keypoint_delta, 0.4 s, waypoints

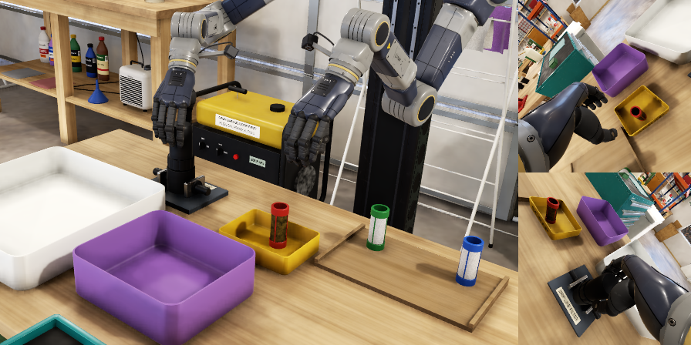R -144 490 1287, 0 100 1, -16 1 -99, 54, tips 15 12 125, 21 81 126, 4 82 126, -13 81 121, -27 83 109. L 105 422 1051, -1 100 0, 70 0 72, 56, tips 15 -11 125, 21 -83 126, 3 -82 126, -13 -83 122, -27 -84 109. Base. Camera 1429, 2 41 91, 100 -5 0

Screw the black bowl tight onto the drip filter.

R498499501445500491557499507t500500500i500500500m500500500r500500500l500500500 L500500500504500502496500497t500501500i501500500l500500500 B500500500
